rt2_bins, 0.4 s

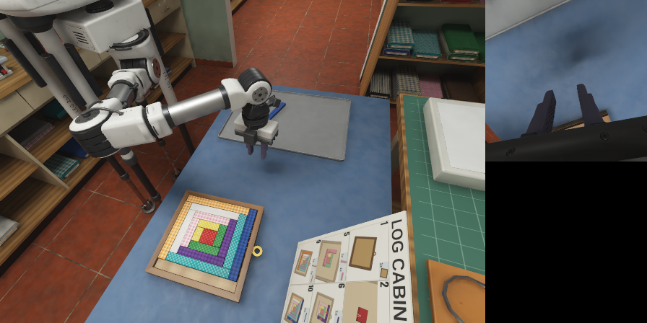R 699 -27 104, 0 -1 -100, 100 9 0, 32. Base. Camera 958 -429 638, -40 50 -77, 84 54 -9

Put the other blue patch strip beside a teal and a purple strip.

0 101 200 128 128 128 114 180 128 128 128
